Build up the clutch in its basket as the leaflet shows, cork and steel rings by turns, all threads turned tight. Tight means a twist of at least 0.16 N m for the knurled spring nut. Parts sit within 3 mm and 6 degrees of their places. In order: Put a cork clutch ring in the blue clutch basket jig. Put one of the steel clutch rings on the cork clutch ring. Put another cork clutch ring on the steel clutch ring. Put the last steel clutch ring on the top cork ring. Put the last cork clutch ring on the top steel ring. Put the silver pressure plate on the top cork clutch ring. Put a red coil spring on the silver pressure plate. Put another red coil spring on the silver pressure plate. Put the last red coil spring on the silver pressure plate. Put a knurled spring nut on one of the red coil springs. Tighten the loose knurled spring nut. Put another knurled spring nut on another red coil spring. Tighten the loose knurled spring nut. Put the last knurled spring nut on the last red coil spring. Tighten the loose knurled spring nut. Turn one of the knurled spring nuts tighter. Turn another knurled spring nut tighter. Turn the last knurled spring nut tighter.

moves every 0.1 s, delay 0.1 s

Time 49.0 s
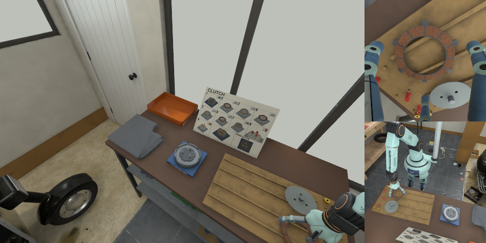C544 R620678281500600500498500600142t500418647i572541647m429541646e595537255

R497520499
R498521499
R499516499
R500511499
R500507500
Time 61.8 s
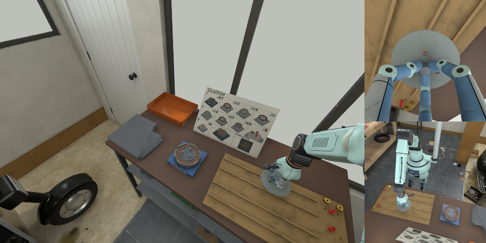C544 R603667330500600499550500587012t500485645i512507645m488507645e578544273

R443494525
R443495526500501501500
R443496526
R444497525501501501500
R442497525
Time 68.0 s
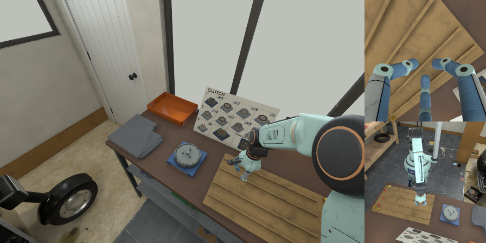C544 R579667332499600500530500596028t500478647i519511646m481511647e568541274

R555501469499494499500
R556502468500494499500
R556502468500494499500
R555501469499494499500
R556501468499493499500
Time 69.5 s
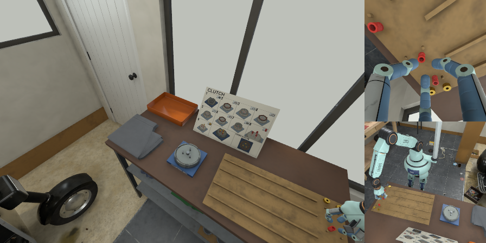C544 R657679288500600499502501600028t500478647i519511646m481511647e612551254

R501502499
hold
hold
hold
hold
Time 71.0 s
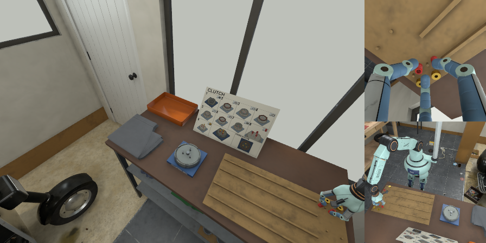C544 R661679304500600500522500597028t500478647i519511646m481511647e612559261

hold
hold
R499500499500491500500
R498500498500480500500
R498500497500470500500
R498500497500462500500
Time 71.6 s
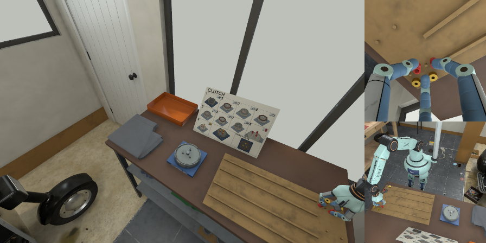C544 R660679303500600500495500600028t500478647i519511646m481511647e612559261

R497500497500459499500
R497500497500461499500
R497500497500466500500
R498500497500475500500
R499500499500487500500
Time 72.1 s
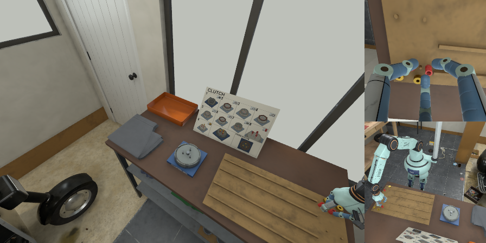C544 R659680302500600500434500575028t500478647i519511646m481511647e611557260

R500500500
hold
hold
R501500504500506500500
R501499508500513500500
R501499511499519500500
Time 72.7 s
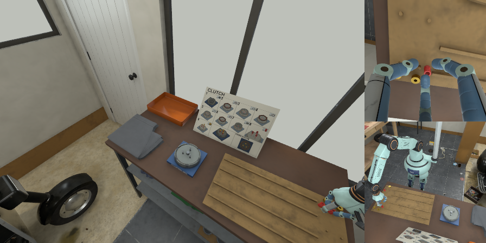C544 R659680303500600500437500578028t500478647i519511646m481511647e611558261

R501500513499522500500
R502500512500520500500
R501500509500516500500
R500499505500509500500
hold
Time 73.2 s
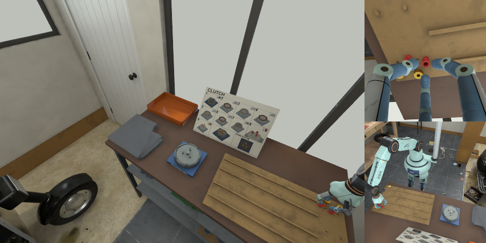C544 R659679308500600499467501594028t500478647i519511646m481511647e611561263

R500500500
hold
R500501500
R501504500
R501508500501500500500
R501513499
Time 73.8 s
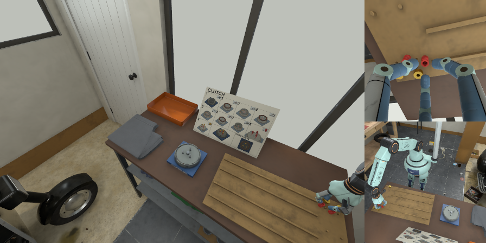C544 R660681309500600500467500595028t500478647i519511646m481511647e612562264

R500515500
R500513500
R500509500
R500505500
hold
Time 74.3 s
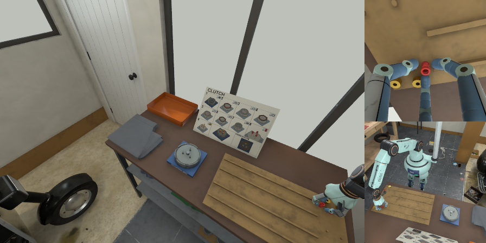C544 R660687309500600500467500595028t500478647i519511646m481511647e613566265

hold
Rt500506500i495497500m505497500
Rt500504500i498499500m502499500
Rt500506498i493496497m507496497
Rt500505500i496498500m504497500
hold
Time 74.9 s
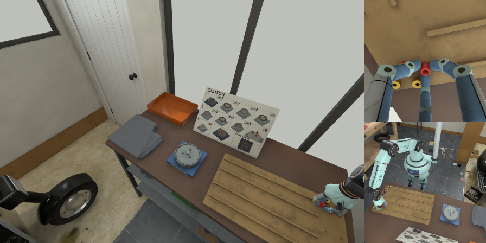C544 R660687309500600500467500595015t500484646i513508645m487508645e613566265

Rt500503501i498499501m502499501
Rt500502499i498499499m502499499
Rt500506496i492495495m509495495
Rt500511494i486492492m514492491
Rt500512494i485492491m516491490
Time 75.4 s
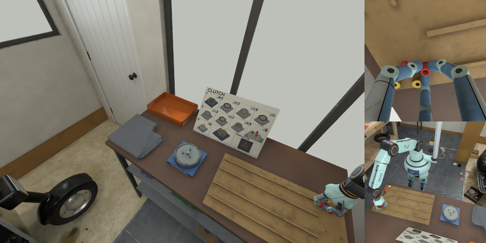C544 R660687309500600500467500595011t500487646i512506646m488507646e613566265

hold
hold
R500492500
R499484500
R495473502
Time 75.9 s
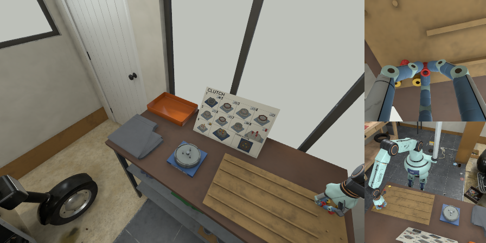C544 R660683309500600500467500595010t500488646i512506645m488507646e612563264

R488467505
R471472512499499500500
R454483519499498500500
R444489523
R441492523500499501500
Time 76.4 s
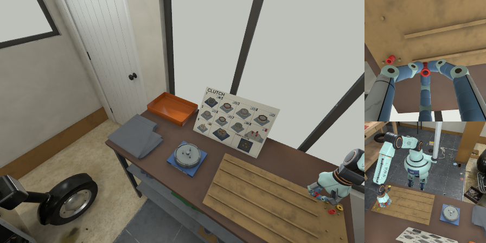C544 R641671316501600500466501594010t500488646i511506645m488507646e599550266

R442493523500498501500
R442493524500498501500
R441494525500498501500t500510495i486494492m515490491
R441495524500498501500
R443495523
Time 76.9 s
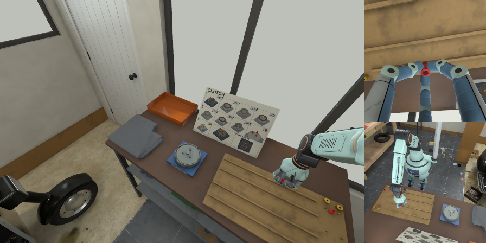C544 R608667329500600500462501593010t500488646i511506645m488507646e582545272

R441495524500498500500
R441496524
R442497523500498501500
R441497524
R442498523500498501500
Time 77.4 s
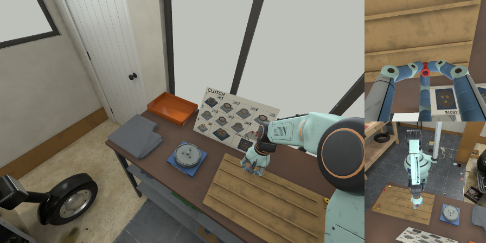C544 R576665342501600499460501591010t500488646i511506645m488507646e565545278

R441498524
R441499524501498501500
R441500524501498501500
R443501523500498501500
R442500524500498501500
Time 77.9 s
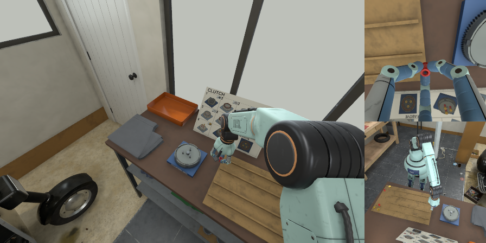C544 R543665355500600499456501590010t500488646i511506645m488507646e549552284

R441500524i486495492m516491490
R441501523501498500500
R443503522
R451504519500499501500
R459504516
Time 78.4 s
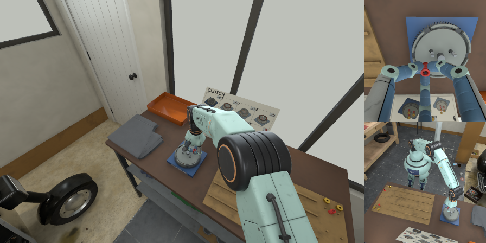C544 R512665366501600499454501589010t500488646i511507645m488507646e532568290

R471503512
R482503508
R492502504
hold
R500499500
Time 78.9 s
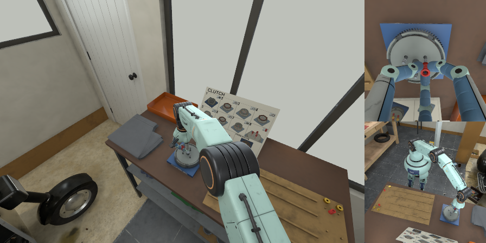C544 R503667370500600499454501589010t500488646i511507645m488507646e527577292

hold
R500501500
R500504500
R500507501
R500508501
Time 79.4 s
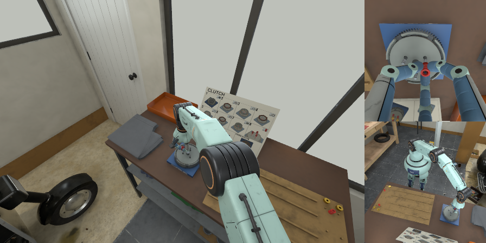C544 R503668370500600500454500589010t500488646i511507645m488507646e527578292

R500509500
R500513499
R500516499
R500515500
R500511501
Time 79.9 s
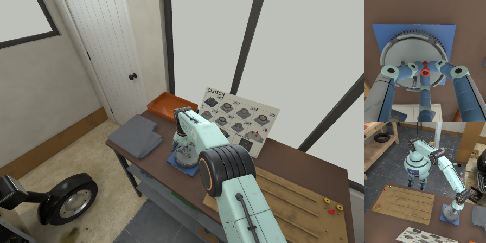C544 R503675370500600500454500589010t500488646i511507645m488507646e527582293

R501506500
R501502500
R500500500
hold
Rt500507497i489496495m513493493
Rt500503499i496499499m504497498
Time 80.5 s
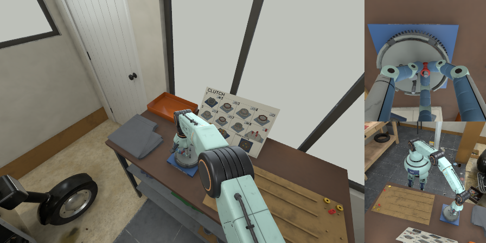C544 R503677370500600500454500589010t500487646i511507645m488507646e527583293

Rt500499500i501501500m499501500
Rt500497500i502501500m497502500
Rt500495500i504502500m496502500
Ri503502500
Rt500497500
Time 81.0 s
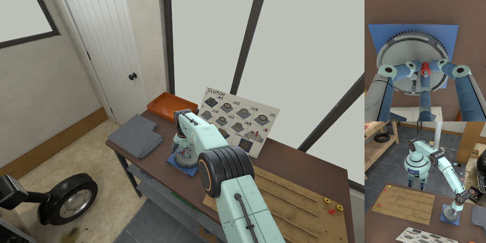C544 R503677370500600500454500589020t500482646i515509646m484509646e527583293

Rt500498500i502501500m499501500
Rt500498500m499501500
Ri502501500
hold
Ri501501501
hold
R500499500t500499500
R500493500
R501485500
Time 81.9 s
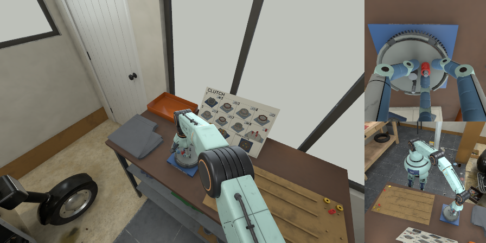C544 R503675370500600500454500589026t500479646i518511647m482510646e527582293

R505476498
R513472494t500499500i501500500m499501500
R531481487
R548494480500501500500
R556500477
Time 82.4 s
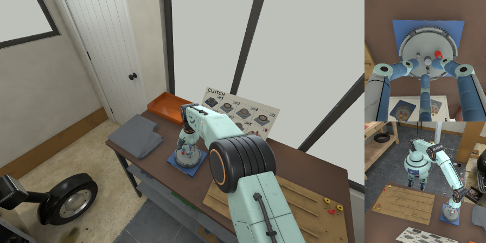C544 R516666365500600500454500589027t500478646i519511647m481511646e534565289

R558501475
R557501475500501499500
R556501476
R558501476499501500500
R558501476499501500500
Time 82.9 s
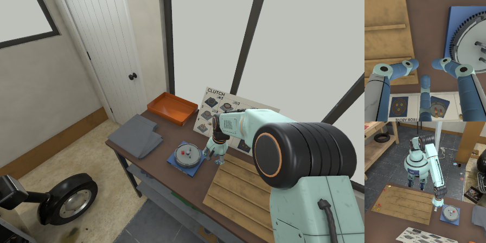C544 R548667351499600500455499590028t500478646i519511647m481511646e552551283

R557501476
R556502476500501499500
R557502475
R558501475499501499500
R557501476
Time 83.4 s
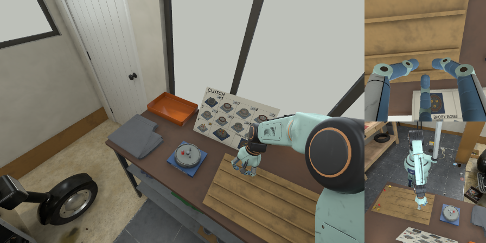C544 R580667338500600500457500590028t500478646i519511647m481511646e568545277

R557501476500501499500
R558502475
R558502475
R558502476499501500500
R557501476
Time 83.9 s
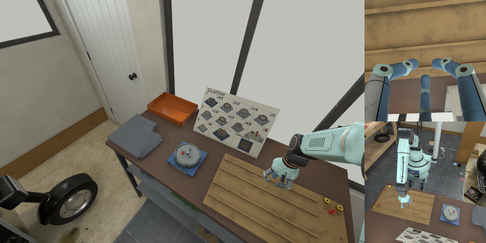C544 R612668325499600500458500591028t500478646i519511647m481511646e585544270

R558501475500501499500
R557501475
R558502475500501499500
R557503476
R555506477
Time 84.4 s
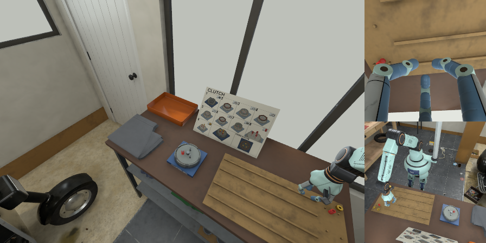C544 R643669312499600500459499591028t500478646i519511647m481511646e601549263

R553510477500501499500
R544516481
R534519486
R523518490
R512513495
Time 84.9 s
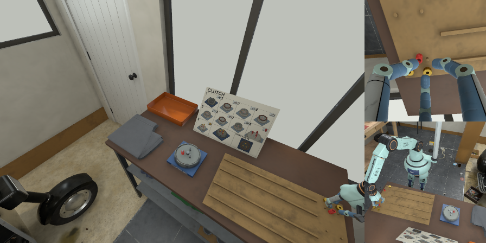C544 R665677302499600500460499592028t500478646i519511647m481511646e614560259

R505507497
R501502500
hold
hold
R500504500
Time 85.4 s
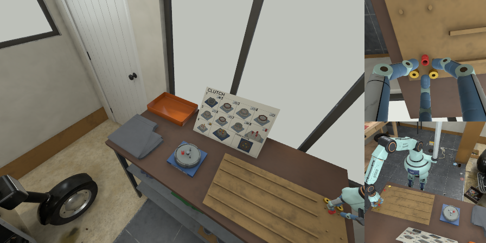C544 R667679302500600500460500592028t500478646i519511647m481511646e615561259

R500508500
R500512500499500500500
R500514500
R499513500
R499510500
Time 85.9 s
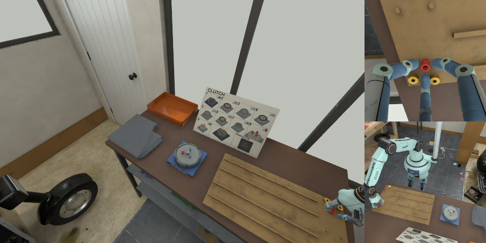C544 R667685302500600499460501592028t500478646i519511647m481511646e616566261

R500505500
hold
hold
Rt500511500i490494500m510494500
hold
Rt500502500i497498499m502499499
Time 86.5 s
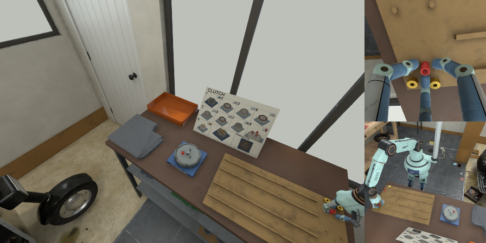C544 R667687302500600499460501592017t500484646i515509647m485509647e617566261

Rt500504498i492496496m507496496
Rt500509495i487492492m513493492
Rt500512494i483491490m516491491
Ri485491490
Rm514492492
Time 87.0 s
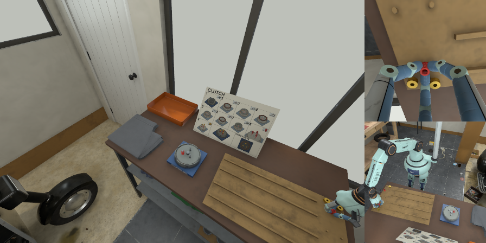C544 R667687302500600499460501592010t500486646i511507646m489507645e617566261

Ri486491491
hold
hold
R500492500
R499483501
R495473502
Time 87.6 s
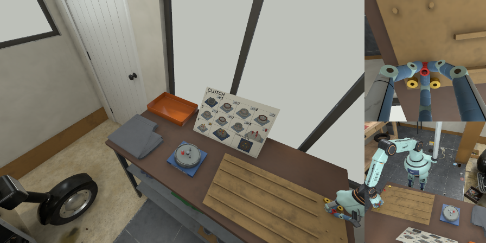C544 R667684302500600499460501592010t500486646i511506646m489507645e616564260

R488467506
R471471515
R454482523
R446489527500499501500
R443492528
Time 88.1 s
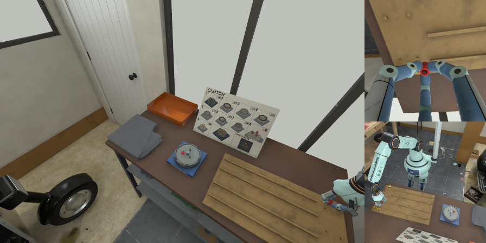C544 R651671310500600500460500592010t500486646i511506646m489507645e603551263

R444493528500499500500
R444493529500499500500
R442494529500499501500
R442495528500499501500
R443495528500499501500
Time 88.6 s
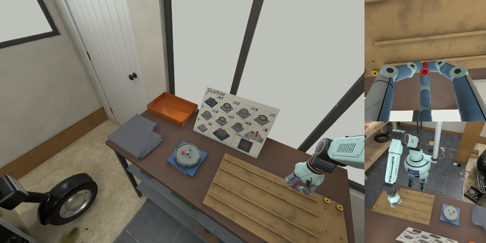C544 R619667325501600500458501591010t500486646i511506646m489507645e586545270

R444495528500499501500
R443496528
R443497529500499501500
R442497529
R443498528500499501500t500512494i487490492m514491492
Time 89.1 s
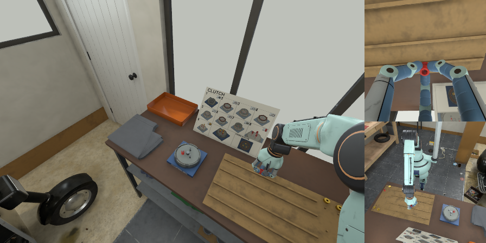C544 R588665340501600499457501590010t500486646i511506646m489506645e570546277

R443499528
R443499528501499501500
R442500528
R443500528500499500500
R443500528500499500500
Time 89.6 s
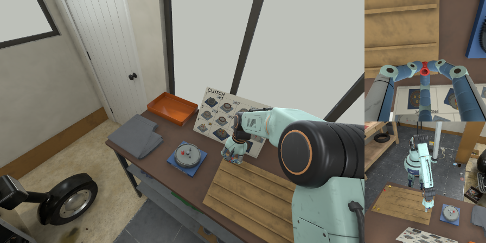C544 R556664355500600499455501590010t500486646i511506646m489506646e553554285

R443501529
R443502529501499501500
R446502527
R451503524
R460504519
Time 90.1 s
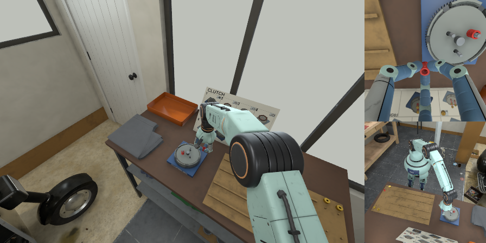C544 R525665371501600499454501589010t500486646i511506646m489506646e537572292

R471504514500499501500
R481503509
R492502505
R498500502
hold
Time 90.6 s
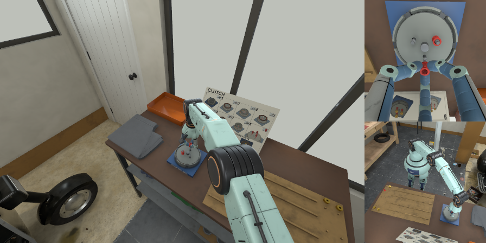C544 R513666376500600499454501589010t500486646i511506646m489506646e532583294

hold
R501504500
R501508500
R500510500
R500510500
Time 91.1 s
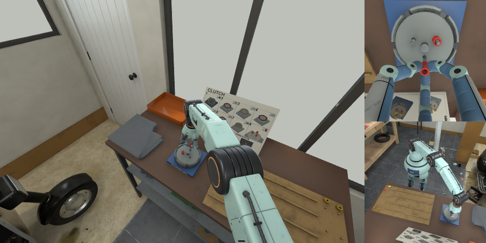C544 R513669376500600499454501589010t500486646i511506646m489506646e532584295

R500512500
R500516500
R500515500
R500511500
R500506500
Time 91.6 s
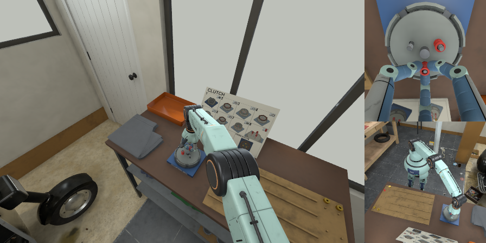C544 R513676376500600499454501589010t500486646i511506646m489506646e532589295

hold
hold
Rt500509496i489493494m510494494
Rt500503498i496498498m503498498
Rt500499500i501500500m499500500
Rt500497500i503501500m498501500
